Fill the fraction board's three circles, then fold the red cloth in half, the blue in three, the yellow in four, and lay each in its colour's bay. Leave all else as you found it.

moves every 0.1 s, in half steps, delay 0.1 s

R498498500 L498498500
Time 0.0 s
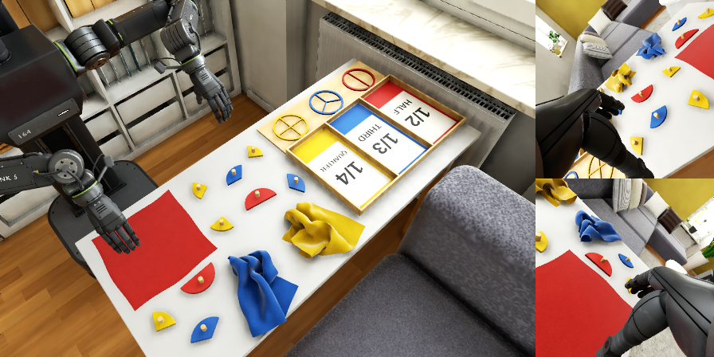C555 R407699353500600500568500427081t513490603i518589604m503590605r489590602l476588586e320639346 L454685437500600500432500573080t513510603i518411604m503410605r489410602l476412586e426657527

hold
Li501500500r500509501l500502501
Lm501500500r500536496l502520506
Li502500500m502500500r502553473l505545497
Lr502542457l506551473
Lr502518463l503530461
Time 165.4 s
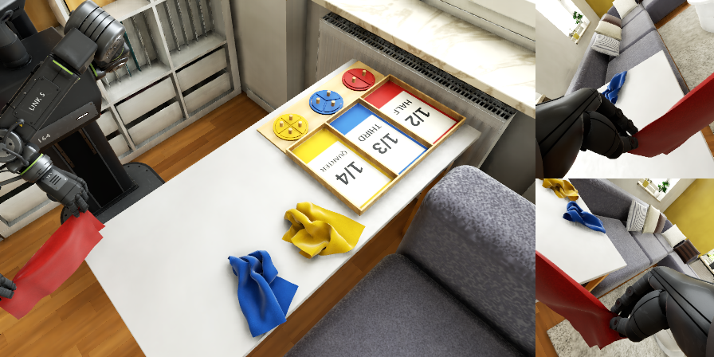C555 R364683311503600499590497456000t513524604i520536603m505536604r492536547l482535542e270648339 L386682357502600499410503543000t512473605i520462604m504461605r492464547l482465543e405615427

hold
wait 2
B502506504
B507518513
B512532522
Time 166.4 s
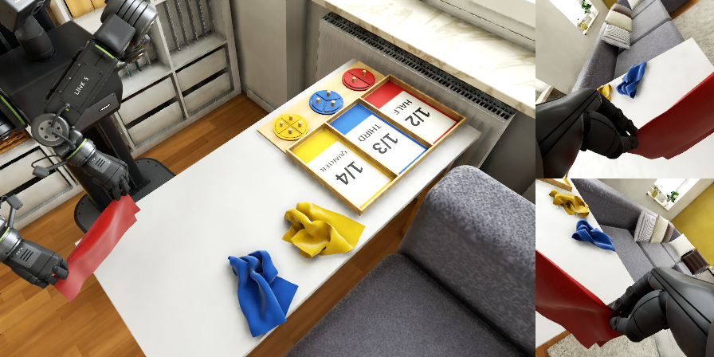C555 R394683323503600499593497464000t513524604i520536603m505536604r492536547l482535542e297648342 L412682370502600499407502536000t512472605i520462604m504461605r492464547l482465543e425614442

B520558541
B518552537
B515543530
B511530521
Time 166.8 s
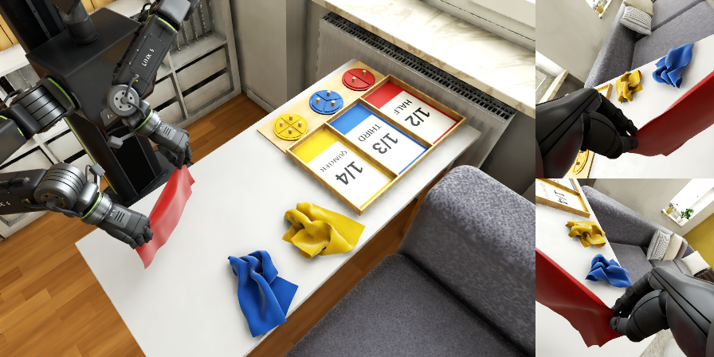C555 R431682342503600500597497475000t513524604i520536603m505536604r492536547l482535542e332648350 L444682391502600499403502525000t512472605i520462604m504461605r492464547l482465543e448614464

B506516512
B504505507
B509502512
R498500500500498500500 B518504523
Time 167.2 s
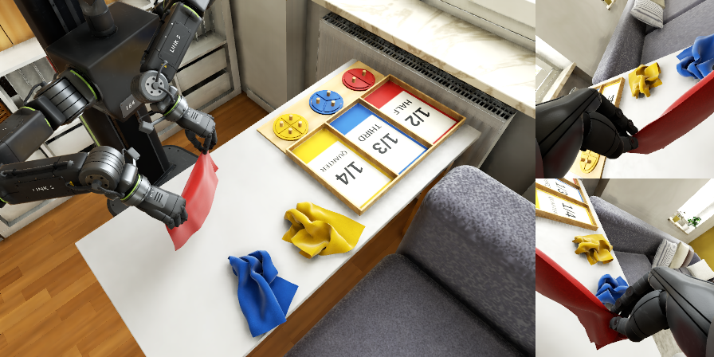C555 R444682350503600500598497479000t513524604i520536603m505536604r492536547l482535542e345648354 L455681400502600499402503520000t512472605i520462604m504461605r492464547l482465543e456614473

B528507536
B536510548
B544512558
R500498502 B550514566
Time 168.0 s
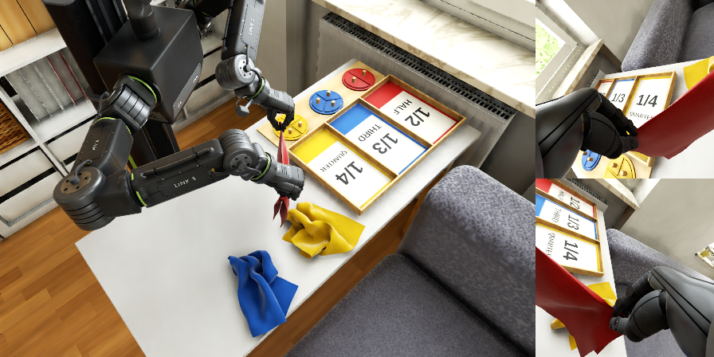C555 R512682369503600501600497510000t513524604i520536603m505536604r492536547l482535542e417648344 L508682419503600500400503491000t512472605i520462604m504461605r492464547l482465543e488615490

B560518580
B558517577
B555516572
B549515565
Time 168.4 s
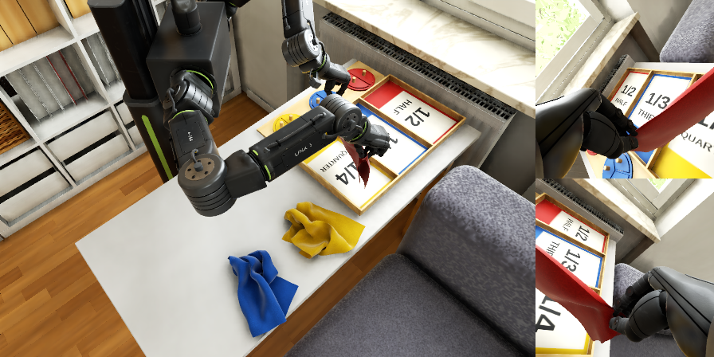C555 R559682398502600501595498532000t513524604i520536603m505536604r492536547l482535542e472648352 L544682445502600501405503468000t512472605i520462604m504461605r492464547l482465543e508614510

Rt501520493 B543512556
B535509546
B527507535
B517505523
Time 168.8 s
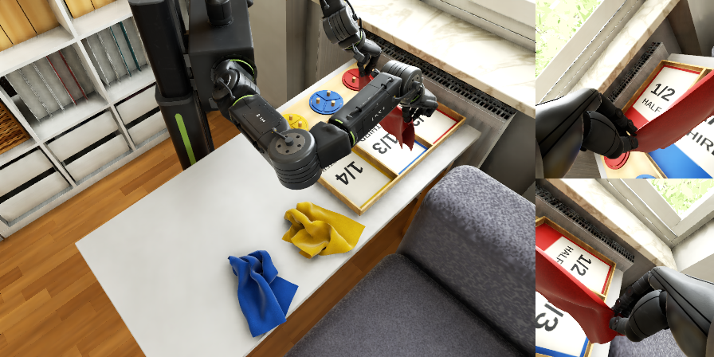C555 R589682425502600501588498547000t514524604i520536603m505536604r492536547l482535542e511648365 L566682470502600501412502453000t512472605i520462604m504461605r492464547l482465543e520614527

hold
hold
hold
hold
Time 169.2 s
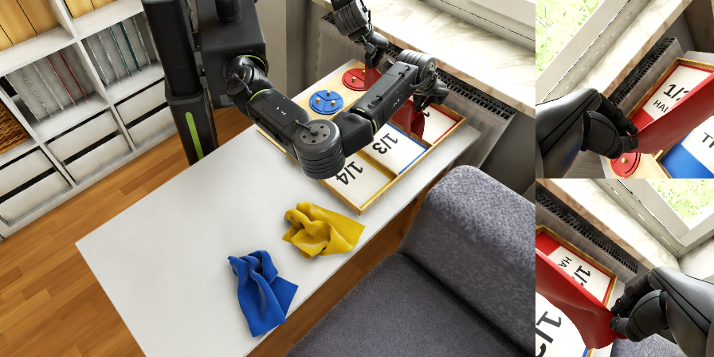C555 R595682432502600501586497551000t514524604i520536603m505536604r492536547l482535542e519648369 L570682476502600501414503449000t512472605i520462604m504461605r492464547l482465543e522614531

hold
hold
hold
hold
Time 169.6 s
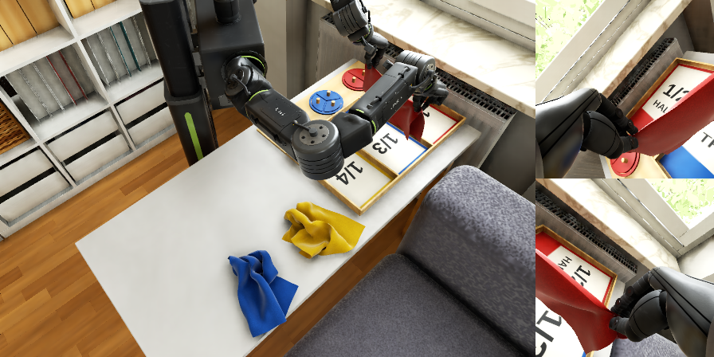C555 R595682432502600501586498551000t514524604i520536603m505536604r492536547l482535542e520648369 L570682476502600501414503450000t512472605i520462604m504461605r492464547l482465543e522615531

hold
hold
hold
hold
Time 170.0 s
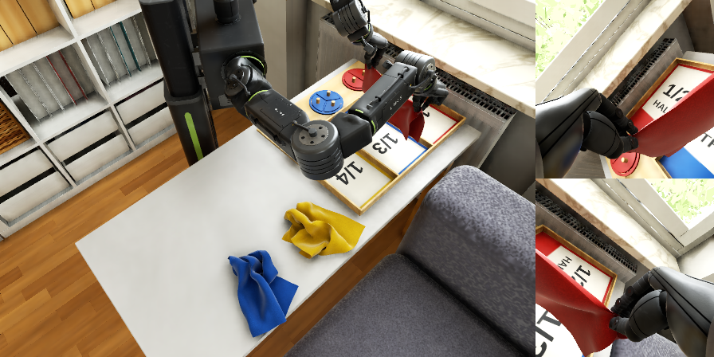C555 R595682432502600502586497551000t514524604i520536603m505536604r492536547l482535542e520648369 L570682476502600501414503450000t512472605i520462604m504461605r492464547l482465543e522615531

hold
hold
hold
hold
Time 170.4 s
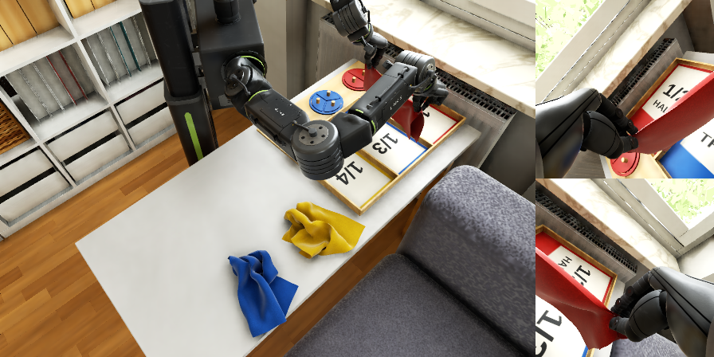C555 R595682432502600502586497551000t514524604i520536603m505536604r492536547l482535542e520648369 L570682476502600501414503450000t512472605i520462604m504461605r492464547l482465543e522615531

hold
hold
hold
hold
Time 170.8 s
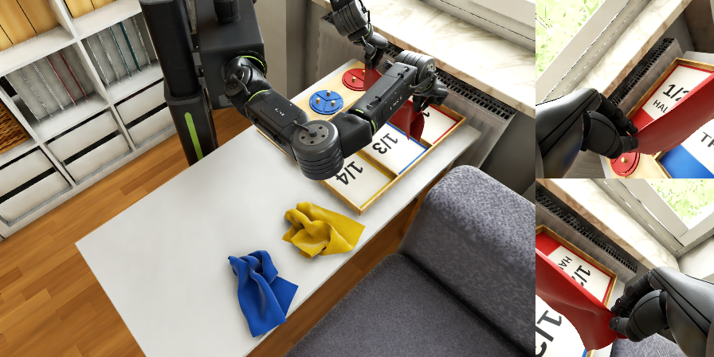C555 R595682432502600502586497551000t514524604i520536603m505536604r492536547l482535542e520648369 L570682476502600501414503450000t512472605i520462604m504461605r492464547l482465543e522615531

hold
hold
hold
hold
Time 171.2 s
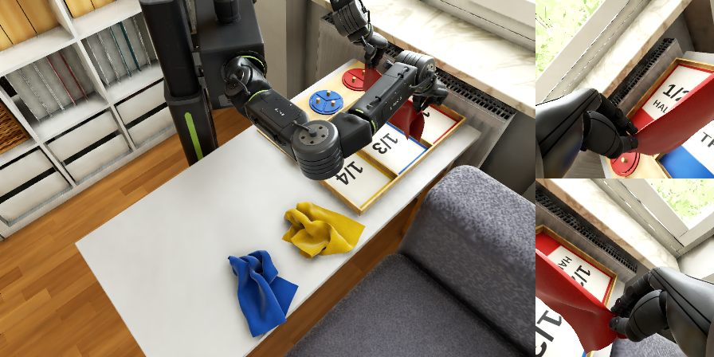C555 R595682432502600502586497551000t514524604i520536603m505536604r492536547l482535542e520648369 L570682476502600501414503450000t512472605i520462604m504461605r492464547l482465543e522615531

hold
hold
hold
hold
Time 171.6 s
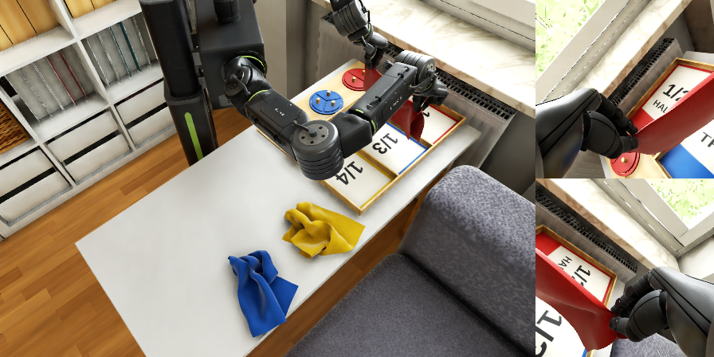C555 R595682432502600502586497551000t514524604i520536603m505536604r492536547l482535542e520648369 L570682476502600501414503450000t512472605i520462604m504461605r492464547l482465543e522615531

hold
hold
R499504504 L498504502
R503510505500498500500 L500512502500498500500
R507522507500496500500 L499524504500494500500
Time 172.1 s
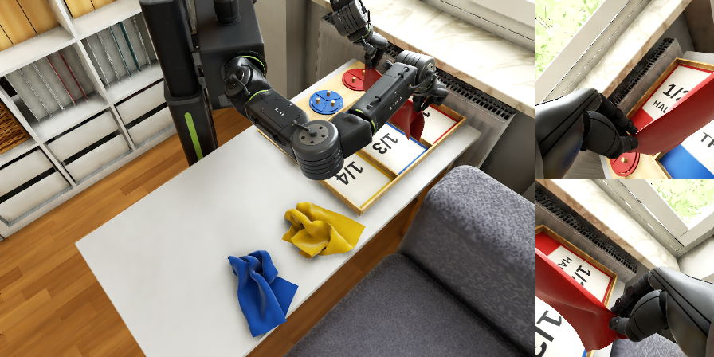C555 R595683432502600502586497551000t514524604i520536603m505536604r492536547l482535542e520648369 L570682476502600501414503449000t512472605i520462604m504461605r492464547l482465543e522615531

R512532510500492500500 L501534504500492500500
R514540513500492500500 L501542504500490500500
R518546515500490500500 L503548505500490500500
R518546515500490498500 L503550507500490500500e522532490
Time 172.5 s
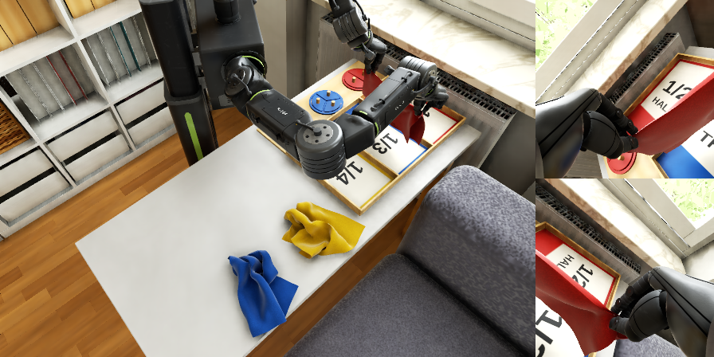C555 R597688433502600502584498554000t513524604i520536603m505536604r492536547l482535542e521649370 L570687476502600501416502446000t512472605i520462604m504461605r492464547l482465543e523617530

R521546518500490498500 L506548509500490498500e524534492
R525542521 L510544514e523534498
R526538525500494498500 L517540519500494498500e522530502
R529534530501496496500 L522536524500496498500e521530508
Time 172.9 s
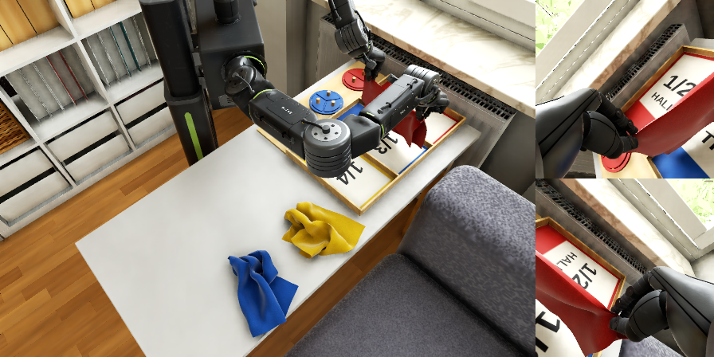C555 R601695436502600502582497558000t513524604i520536603m505536604r492536547l482535542e525650372 L572695477502600502418503442000t512472605i520462604m504461605r492464547l482465543e527621529

R531532532501496496500 L526532527503496496500e521530510
R531532532503496496500 L526532527503496496500e520532512
R533530532503496496500 L528530527503496496500e520532512
R533530532503496496500 L528530527e518530513
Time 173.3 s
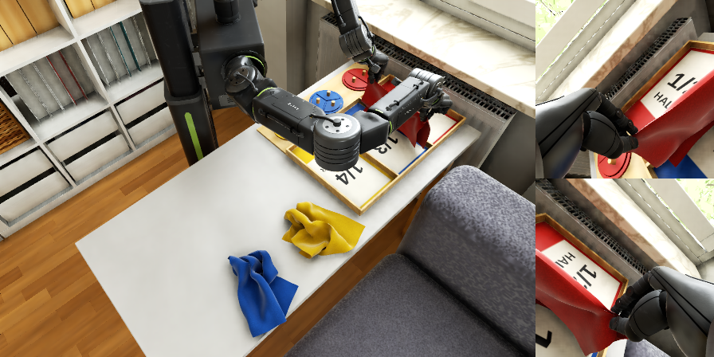C555 R606700440503600502580496560000t513524604i520536603m505536604r492536547l482535542e530650376 L576700481504600503420505440000t512472605i520462604m504461605r492464547l482465543e530625530

R533530532503496496500 L527530529501496496500e518530513
R533530532 L527530529501496496500e518532513
R533530532503496496500 L527532531503496496500e518534513
R533530532 L529530530503496496500e516534513
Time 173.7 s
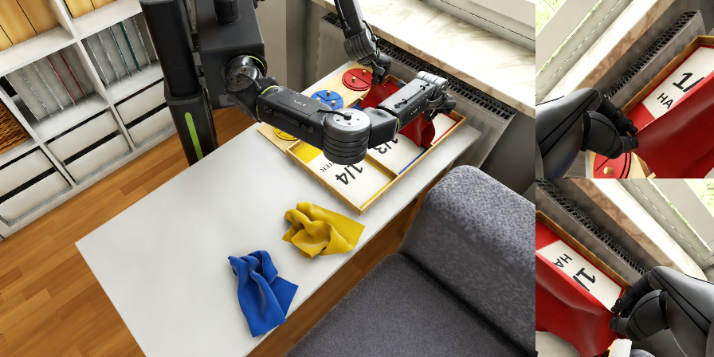C555 R612705445504600504579494561000t513524604i520536603m505536604r492536547l482535542e535651380 L581705485505600504421506439000t512472605i520462604m504461605r492464547l482465543e532630532

R531530534503498494500 L529532532503498496500e516534515
R531530534503500494500 L531530532503498494500e515536517
R531528532503500492500 L531530534503500494500e515536517
R532528534503500492500 L532530534503500494500e515538519
